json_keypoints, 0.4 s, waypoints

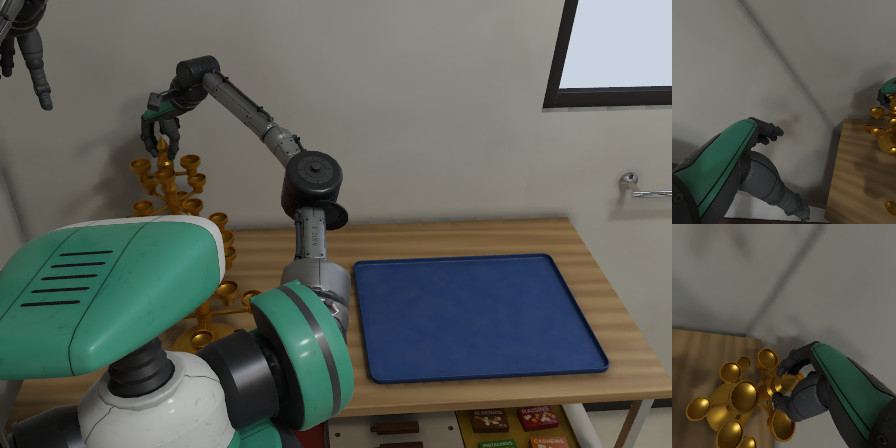R 696 -254 300, 0 0 -100, 89 45 0, 21, tips 15 32 124, 23 69 125, 6 69 125, -10 40 64, -21 39 58. L 479 -5 586, 11 3 -99, -95 -28 -12, 96, tips 15 12 123, 21 -106 124, 4 -106 125, -13 -107 122, -28 -104 102. Base. Camera -484 89 967, 68 -44 -58, -54 -84 1
{"right": {"points": [695.6, -253.5, 420.2, 677.2, -262.8, 300.2, 714.2, -244.2, 300.2], "thumb": [15.1, 32.2, 123.6], "index": [23.3, 68.8, 124.8], "middle": [6.2, 68.5, 124.8], "ring": [-10.1, 40.4, 64.1], "little": [-21.3, 39.3, 58.0]}, "left": {"points": [465.2, -9.1, 705.4, 423.3, -21.3, 579.4, 533.7, 11.5, 593.0], "thumb": [15.1, 12.0, 123.1], "index": [21.1, -105.7, 124.2], "middle": [4.0, -106.2, 125.3], "ring": [-12.5, -106.9, 121.6], "little": [-28.1, -104.4, 102.2]}, "base": [0.0, 0.0, 0.000]}

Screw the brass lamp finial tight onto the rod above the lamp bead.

{"right": {"points": [695.9, -250.6, 420.8, 683.6, -247.0, 300.8, 707.5, -253.6, 300.8], "thumb": [16.7, 47.2, 119.1], "index": [22.7, 62.3, 123.3], "middle": [6.2, 61.0, 122.4], "ring": [-10.0, 40.3, 60.1], "little": [-20.6, 39.8, 54.4]}, "left": {"points": [464.7, -8.0, 705.6, 422.9, -20.3, 579.7, 533.3, 12.5, 593.2]}, "base": [0.1, 0.0, 0.000]}
